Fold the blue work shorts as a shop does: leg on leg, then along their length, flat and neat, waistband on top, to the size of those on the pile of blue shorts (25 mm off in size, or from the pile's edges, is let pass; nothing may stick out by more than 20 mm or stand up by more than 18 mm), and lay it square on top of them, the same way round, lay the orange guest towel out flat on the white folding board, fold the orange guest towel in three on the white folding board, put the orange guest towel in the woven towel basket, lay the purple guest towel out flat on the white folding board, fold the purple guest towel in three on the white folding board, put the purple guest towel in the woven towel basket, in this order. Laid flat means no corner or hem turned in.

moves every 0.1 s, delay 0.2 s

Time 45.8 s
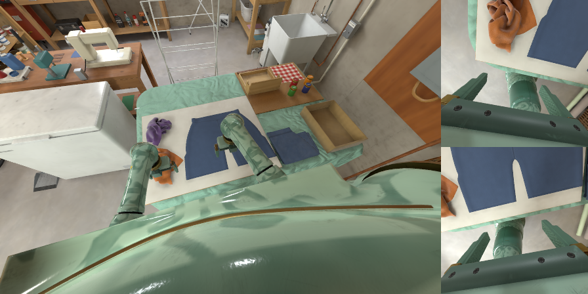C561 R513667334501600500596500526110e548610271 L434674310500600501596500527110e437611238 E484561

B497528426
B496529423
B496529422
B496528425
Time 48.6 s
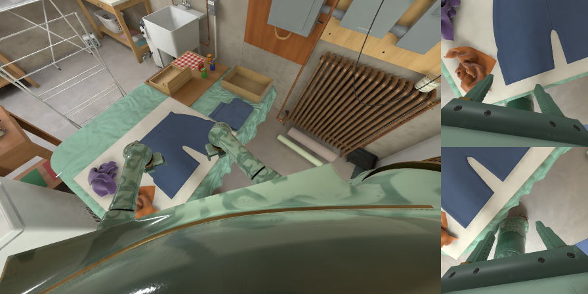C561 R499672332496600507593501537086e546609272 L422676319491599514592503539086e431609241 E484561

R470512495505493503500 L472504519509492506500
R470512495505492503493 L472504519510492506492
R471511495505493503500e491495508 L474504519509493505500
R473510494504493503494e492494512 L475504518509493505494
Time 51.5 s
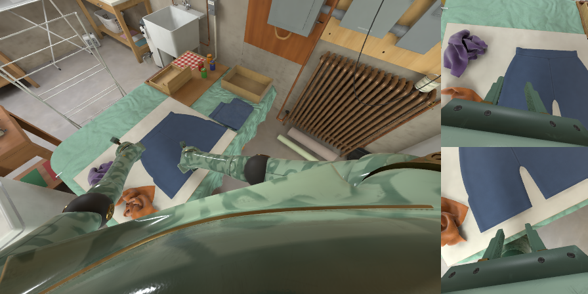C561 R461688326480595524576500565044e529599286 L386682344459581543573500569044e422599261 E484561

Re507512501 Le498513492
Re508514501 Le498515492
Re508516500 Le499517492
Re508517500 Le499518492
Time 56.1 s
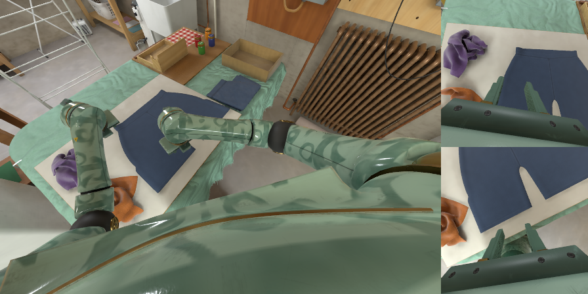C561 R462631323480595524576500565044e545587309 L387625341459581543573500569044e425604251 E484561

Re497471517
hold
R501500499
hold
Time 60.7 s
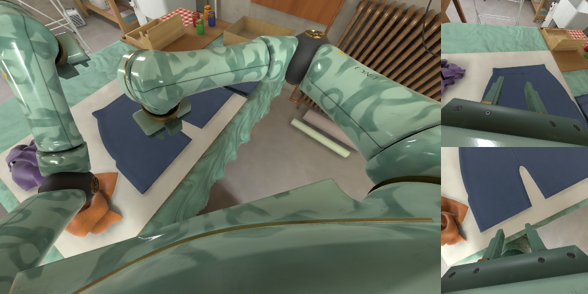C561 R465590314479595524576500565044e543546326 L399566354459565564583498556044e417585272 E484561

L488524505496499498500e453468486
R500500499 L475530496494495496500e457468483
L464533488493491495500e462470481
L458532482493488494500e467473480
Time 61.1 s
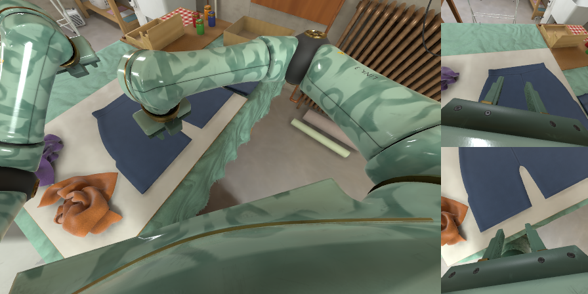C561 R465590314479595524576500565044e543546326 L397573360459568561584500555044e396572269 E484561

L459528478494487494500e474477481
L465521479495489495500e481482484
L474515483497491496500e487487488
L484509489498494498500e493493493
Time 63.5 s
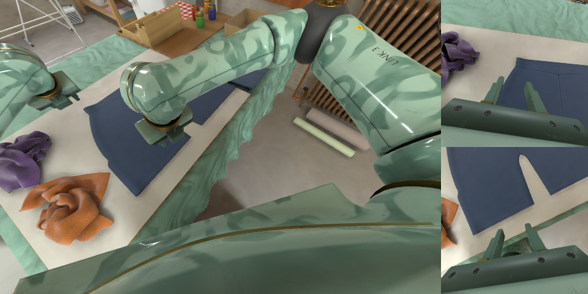C561 R466593309480595523576500565044e543534325 L375592345455579541567501574044e380564254 E484561

R500519500e496509506 L501519500e498526502
R501520500e496507505 L500519499e499527502
R501518499e495505505 L500518499e499526502
R500516499e495503504 L501515499e499526503
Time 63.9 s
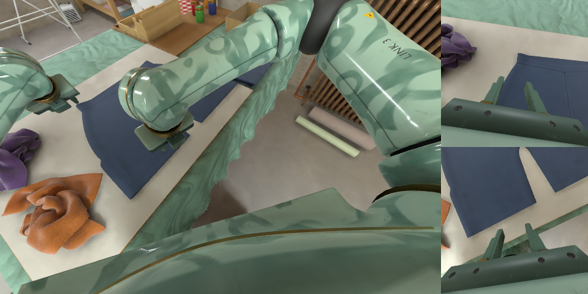C561 R467592305480595523576500565044e542528324 L376592340455579541567501574044e381565251 E484561

R500512499e494500503 L500511499501500500500e499526504
R501505499501500500500e496493501 Le500518503
Re498492499 L500499499
hold
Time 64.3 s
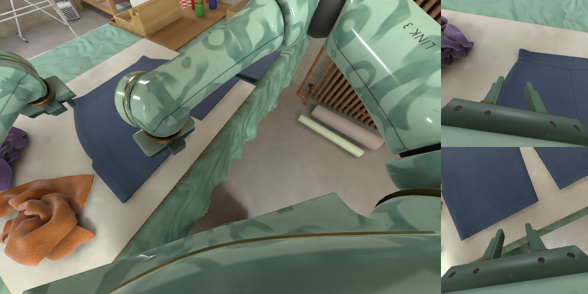C561 R468590301480595523576500565044e541520321 L377589336455579541567500574044e382568248 E484561

L501500499
hold
hold
E512492
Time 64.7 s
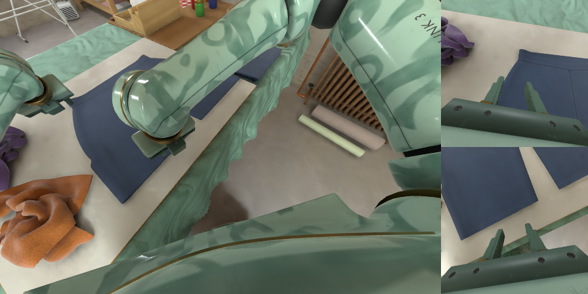C561 R468589301480595524576500565044e541518321 L377588336455579542567500574044e382569248 E484561

E538475
E572454
E601435
E616426
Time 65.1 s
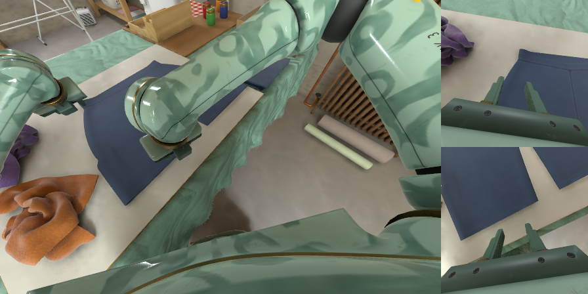C558 R474590302482595526582500558044e548519316 L387589345458579545574500568044e383570258 E489558

E612428
E590442
E556464
hold
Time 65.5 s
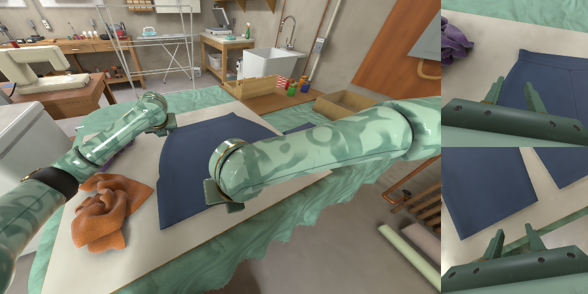C540 R509596303496595531599500514044e581524281 L451595381484579559597500526044e408576305 E517540

hold
hold
hold
hold
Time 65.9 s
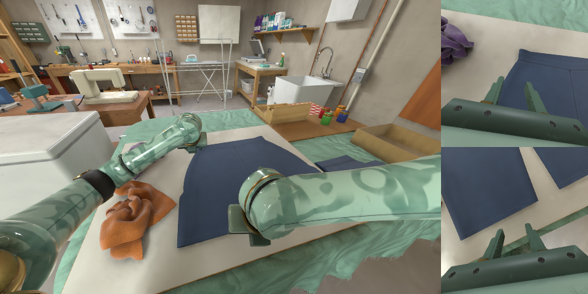C535 R519598300500595531600500500044e587526269 L473597386492579561599500513044e419578316 E525535

hold
R495500500500499500500 L500500502
R490500501500498500500 L501500505
R487500501 L501500507
R486500501499498500500 L501500508
R484500502499497500500 L501500509500499500500
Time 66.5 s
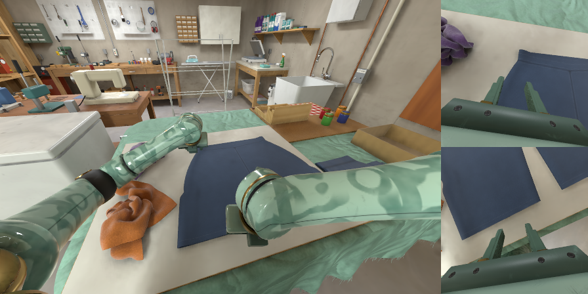C535 R517598300500595531600500501044e586527269 L473597387493579561599500512044e420578317 E525535

R481500502500497500500 L502500511
R478501502500497500500 L501501513499499500500
R475502503499497500500 L501503514
R473503503499496501500 L502504516
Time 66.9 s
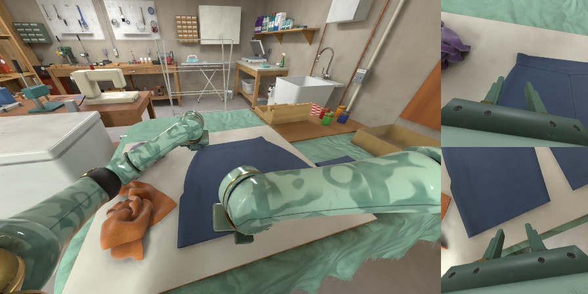C535 R511598301499595530600500504044e579527272 L474597391492579561599500513044e423577318 E525535

R473503503499495501500 L502505517500499500500
R473504502499495500500 L502506517
R472506502499495500500 L501507517500499500500
R473507502499494500500 L501507517499499499500
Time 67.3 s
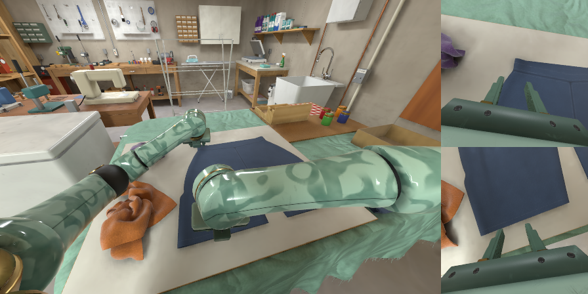C535 R499600303497596528599500511044e569529275 L475599399491580559599500514044e428576320 E525535

R475507502500494500497 L501508516499499499500
R478507501500495500500 L501508514500499500500
R480508500499496501500 L501508513500499500497
R483508500499496501500 L500508512
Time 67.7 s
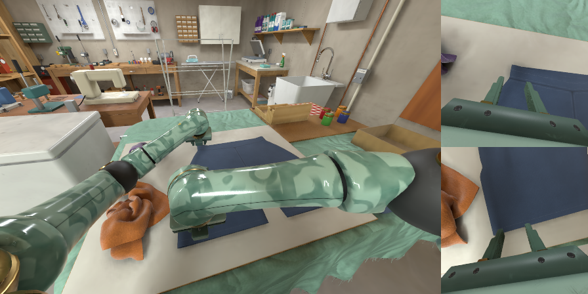C535 R488602304496596526598500518044e559533277 L475603406491581558599500516044e433574322 E525535

R485508500500496500500 L500507510
R488508500 L500507508
R491508500500499500500e492511500 L500507506
R493509500e495518500 L501507505
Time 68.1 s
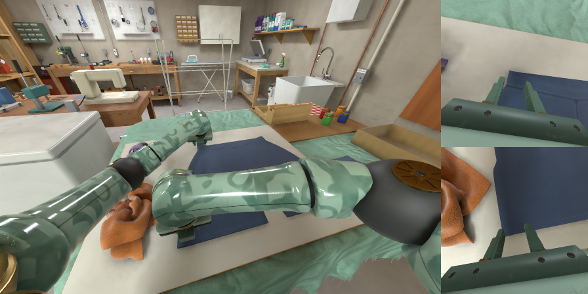C535 R479607305493597525597500525041e552537277 L475607412490581558599500517041e438573323 E525535

R494509499e497523500 L501506504
R495509499e499527499 L500505503
R496507500e499526498 L499504503
R498504500e500516498
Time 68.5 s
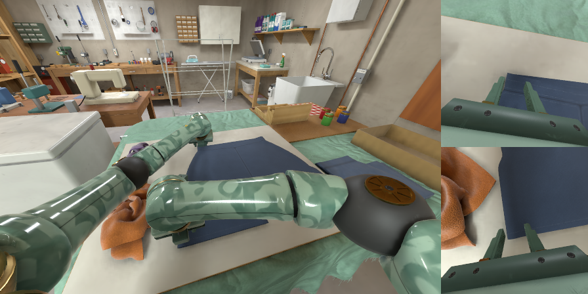C535 R475611305493597524597500526041e549545278 L476611415490581558599500517041e441573323 E525535

hold
hold
hold
R500501500 L500501500
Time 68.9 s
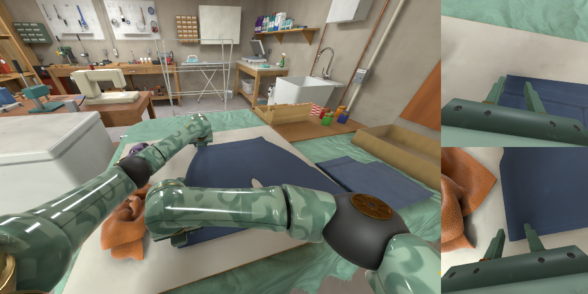C535 R474613305493597525597500526041e549552277 L475612416490581558599500517041e442572324 E525535

R500502499 L500502500
R500503499 L500504499
R500505500 L500506499
R500507500 L500507500
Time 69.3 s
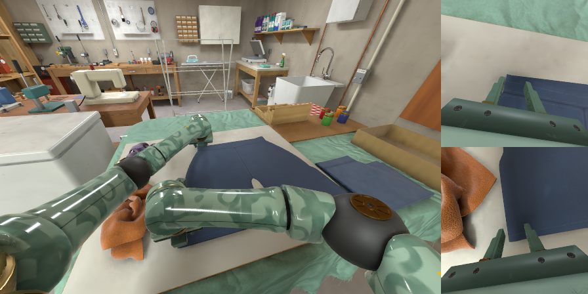C535 R474614305493597525597500526041e549553277 L476613416490581558599500517041e442573323 E525535

R500507499 L501507500
R500506499 L501507500
R501505500 L500506500
R500504500 L500505499
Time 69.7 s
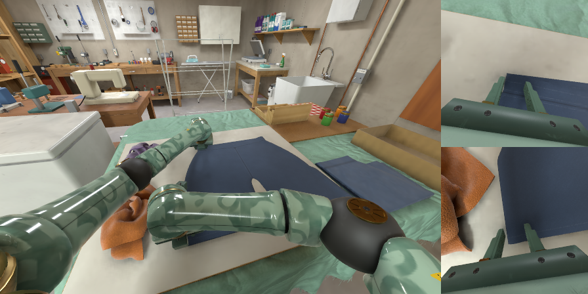C535 R474617305493597525597500526041e548554277 L476616416490581558599500517041e442574323 E525535

R500504500 L500506500
hold
hold
R501503500500500501496 L500505500499500501497
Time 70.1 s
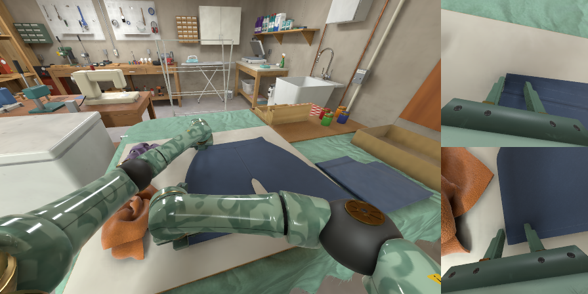C535 R475618305493597525597500526041e548555277 L476617417490580559599499517041e443574323 E525535

R501503500499500501490 L500504500499500501492
R501503500 L500504500
R500503500499500500497 L499504500499500500497
R501503500
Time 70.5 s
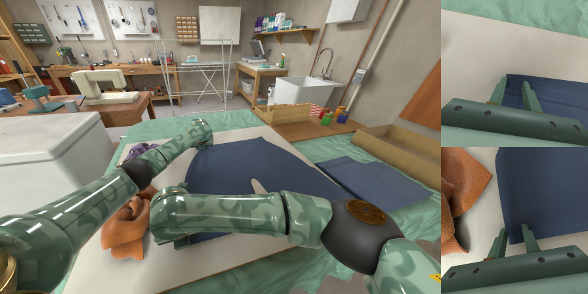C535 R475618305493597525596500526032e549555277 L476616417490580559599500517033e443574323 E525535

R501503500500500501496 L499504500499500501496
hold
R500503500499500500496 L499504500499500501495
R501503500
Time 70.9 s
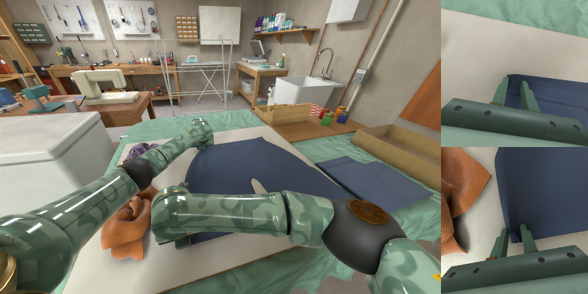C535 R476618306493596525596500526026e549555277 L477616417491581559599499517026e443574323 E525535

R501503500500500501495 L499504500499499501496
L500504501
R500503500499501500496 L499504501499500501496
R501503500 L499504501
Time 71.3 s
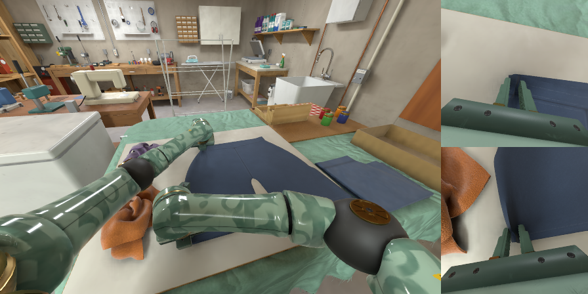C535 R476618306493596525596500527018e550555277 L477616417490581558598499517019e444574324 E525535

R501503500499500501495 L499504500500500501494
L500504501
R501503500500500500497 L499504501499500501496
L499504501
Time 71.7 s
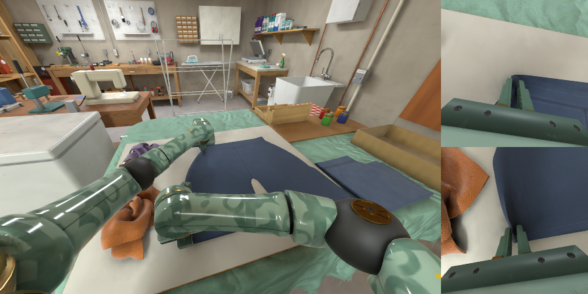C535 R477618306493597525597500526012e550555277 L478616417490581558599499517012e445573324 E525535

R501503500499500500497 L499504501500499500497
hold
R501503500 L499504501
R502503500 L500504501499500501500
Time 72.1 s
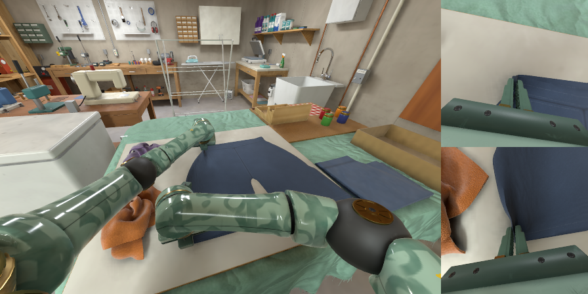C535 R477618306493597525596500526006e551555277 L479616417490581558598499517007e446573324 E525535

R502503500
hold
hold
hold
hold
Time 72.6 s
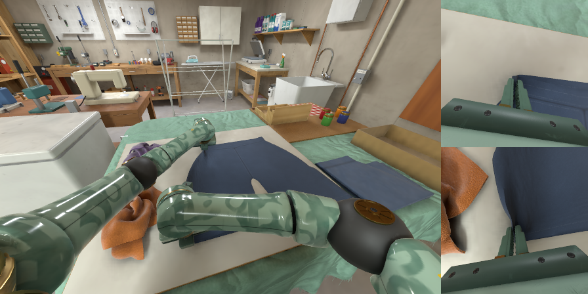C535 R478618306493597525596500526006e552555277 L479616417490581558598500517007e446573324 E525535

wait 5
R502499500 L500503501
R503495500500500500500 L500502501
R502492500500500501500 L500500501
R502489501500501501490 L500499501
R503487501500501501500 L500497501
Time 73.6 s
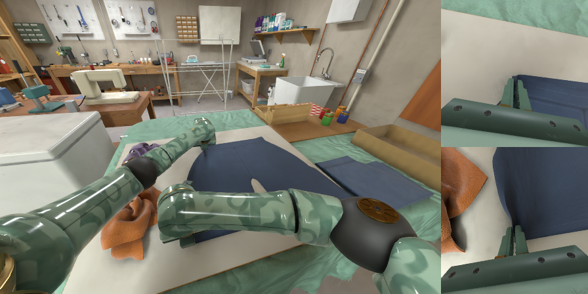C535 R478617306492597525596501527006e552555277 L479616417490581558598500517006e447573324 E525535

R503485500500500501500 L500496501500501500500
R504483500500500502500 L500494501500501500490
R505481502500500502500 L500493500
R506479501500500502500 L501492500500500500500
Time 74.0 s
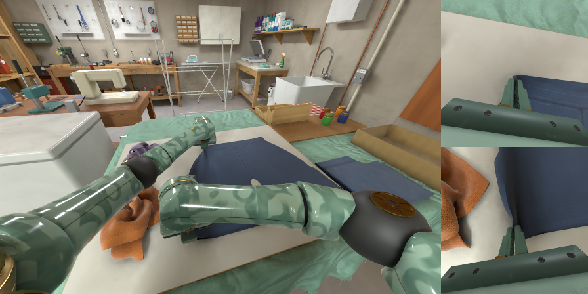C535 R479611306491596525597502526005e555551277 L479615417490581557599500516006e447572324 E525535

R507477501501500502500 L501492500
R509475502500500502500 L502492500499500500500
R510474503500500503500 L502491500
R512473503501500503500 L502490501500501500500
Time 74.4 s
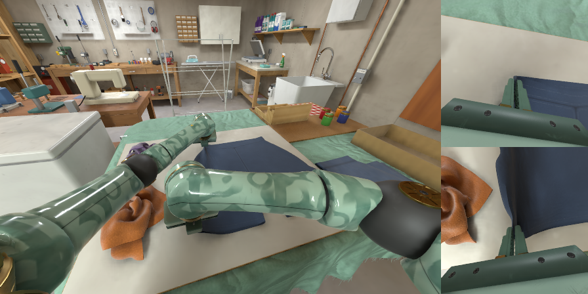C535 R482602307488596526596505526005e559546277 L480612417491581557599500516005e447571324 E525535

R514473503501500503500 L502490501
R516473504501500503500 L502490500500501500500
R517474504501500504500e520493496 L504491500499501500500
R518476505501500503500e520495495 L504491501
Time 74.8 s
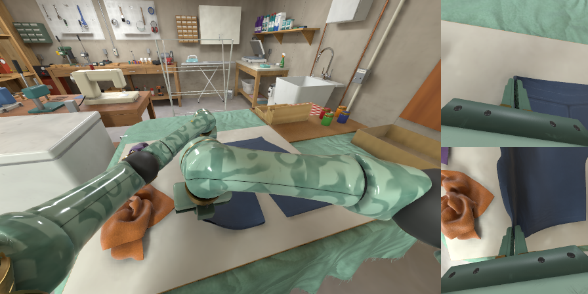C535 R488589309483595528596510526005e567540277 L481608418491582557599500515005e448569325 E525535

R519478505501501503500 L503491501500501500500
R517480504501501503500 L503491500
R516483504501500503500 L503492500500501500500
R516486505500500503500 L503493501
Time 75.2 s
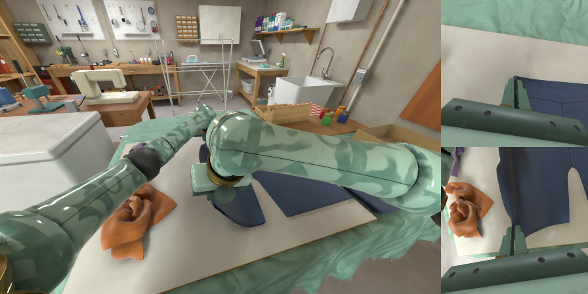C535 R496580311479593529596514526005e576537274 L482604418492583556599500514005e449567326 E525535

R516488504500500503500 L503494500
R514490503 L503494500
R512491503500501502500 L503495500500501500500
R511492502500501502500 L502496500
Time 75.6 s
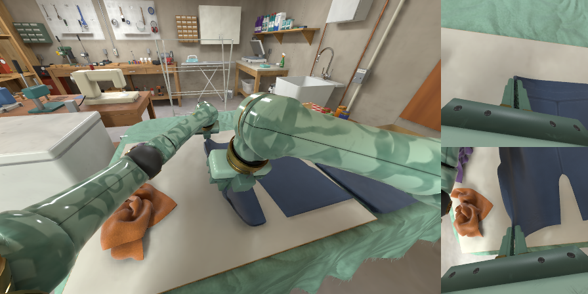C535 R504573313474592530595518526005e583536272 L484601418493583556599500513005e451565326 E525535

R509494501501500502500 L501496500
R508495502 L501496500
R507496502500500501500 L501497500
R504497501
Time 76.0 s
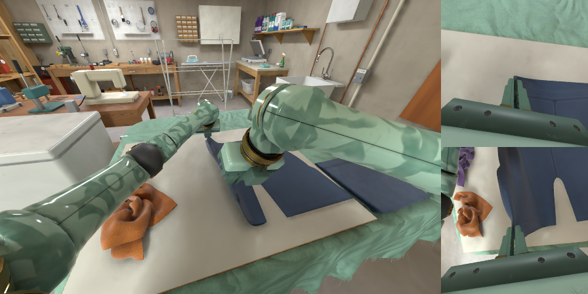C535 R508570315472591531594521526005e588536269 L485600419493583556599500512005e452564326 E525535

hold
hold
hold
R500499499
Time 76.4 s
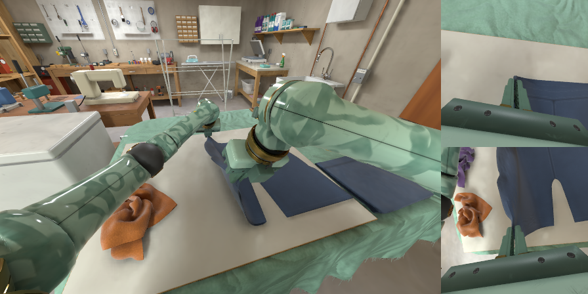C535 R510569315471591531594521526005e589536269 L485599419493583556599500512005e452563326 E525535

R500499498
R500498498
hold
hold
hold
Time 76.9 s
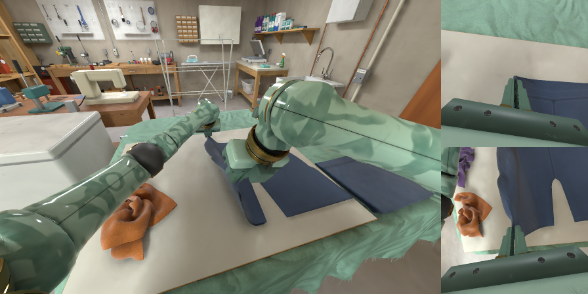C535 R510569315471591531594521526005e590536269 L485599419493583556599500512005e452563326 E525535

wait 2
B501499500
B503497500
B505494500
B507491500
B509489500
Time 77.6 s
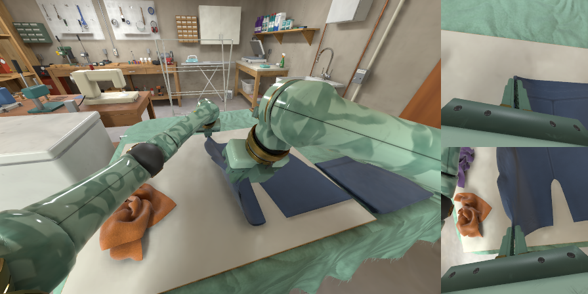C535 R510569315471591531594521525005e590536269 L485599419493583556599500512005e452563326 E525535

B511487500
B513485500
B514483500
B515481500
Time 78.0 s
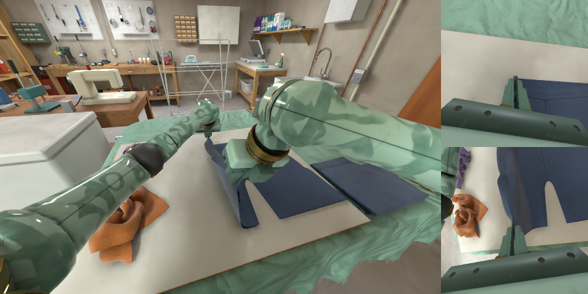C535 R510569315471591531594521526005e590536269 L485599419493583556599500512005e452563326 E525535

B517479501
B519478501
B519477500
B520476500
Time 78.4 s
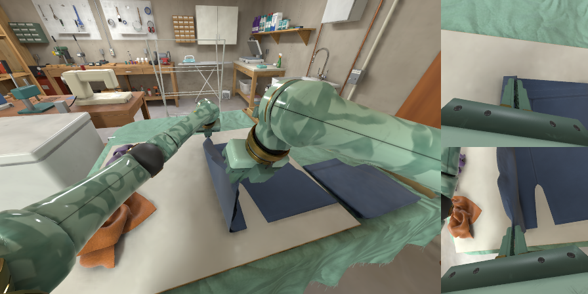C535 R510569315471591531594521525005e588536268 L485599419493583556599500512005e451564326 E525535

B520475500
B520475500
B520476501
B520476501
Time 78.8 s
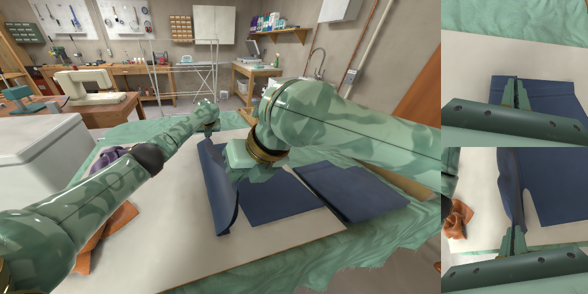C535 R510569315471591531594521525005e588536268 L485599419493583556599500512005e450563326 E525535

B520476500
B519477500
B518478500
B517479500
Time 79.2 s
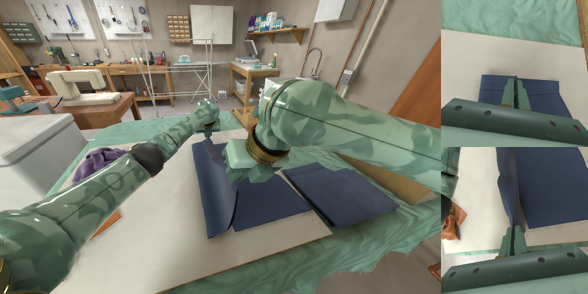C535 R510569315471591531594521525005e590536269 L485599419493583556599500512005e452563326 E525535

B516481501
B514483501
B513484500
B511487500
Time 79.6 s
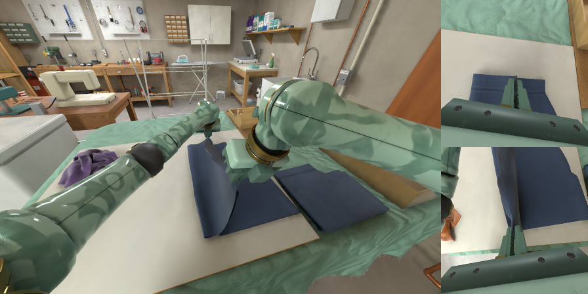C535 R510569315471591531594521526005e588536268 L485599419493583556599500512005e451563326 E525535

B509489500
B507491500
B505494500
B503497500
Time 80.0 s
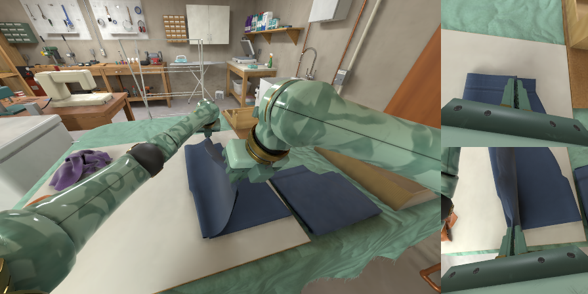C535 R510569315471591531594521526005e589536268 L485599419493583556599500512005e451563326 E525535

hold
hold
hold
hold
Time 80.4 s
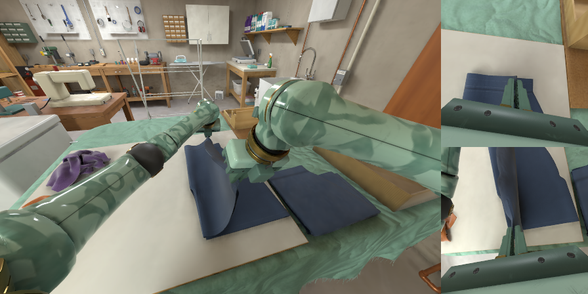C535 R510569315471591531594521526005e590536269 L485599419493583556599500512005e452563326 E525535

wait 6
R498499499 L498499499 B501499500
R497499498 L497499498 B502498500
R496499498 L496499498 B503497500
R494499497 L494499498 B504495500
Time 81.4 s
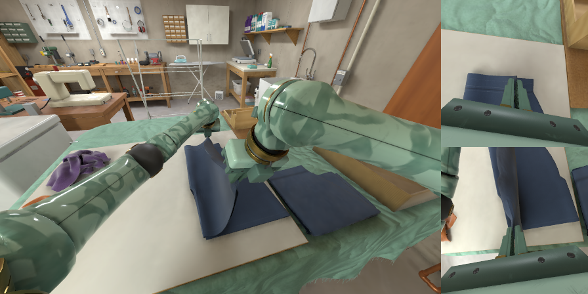C535 R509569315471591531594521525005e589536269 L485599418493583556599500512005e452564326 E525535

R492499497 L492500498 B505494500
R492499497 L491500497 B506493500
R490499496 L490499497 B507492500
R488499496 L489499497 B508491501
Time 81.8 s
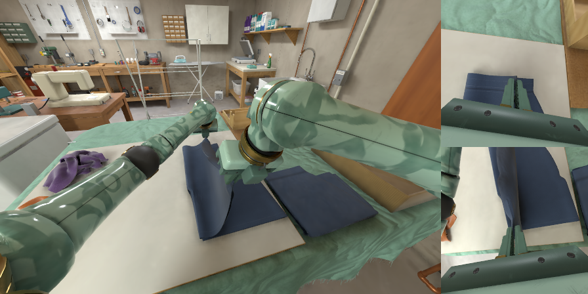C535 R506569314471591531594521525005e587535270 L482599418493583556599500512005e448565326 E525535

R488499496 L487499496 B508490501
R487500495 L486499496 B509489500
R486500494 L486499495 B509489500
R485499495 L486500495 B510489500
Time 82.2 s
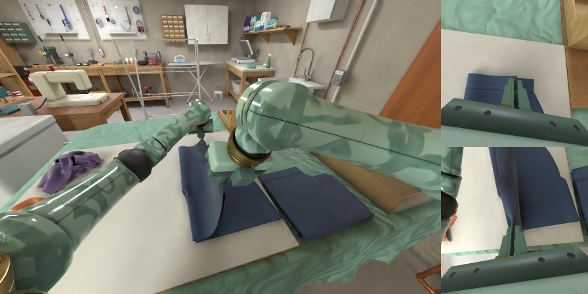C535 R502569313471591531594521526005e584534271 L477599416493583556599500512005e443568325 E525535

R484499495 L484500496 B510488500
R485499495 L484500496 B510488500
R485499494 L485499495 B511488501
R485499494 L485499495 B511488501
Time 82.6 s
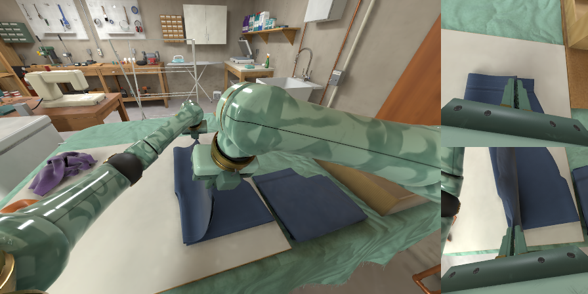C535 R495569311472591531594521525005e579532273 L471599415493583556599500512005e437570324 E525535

R485499495 L485499496 B510488500
R486499495 L485499495 B509488500
R486499495 L486499495 B509489500
R487499495 L487500496 B509490500
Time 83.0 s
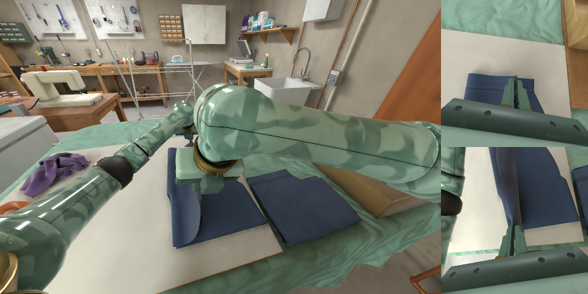C535 R488569309471591531594521525005e573531274 L463599412493583556599500512005e429571322 E525535

R488499496 L487500497 B508491500
R489499496 L489499497 B508491501
R490499495 L490498496 B507492501
R492500497e491503502 L492499497 B506493500
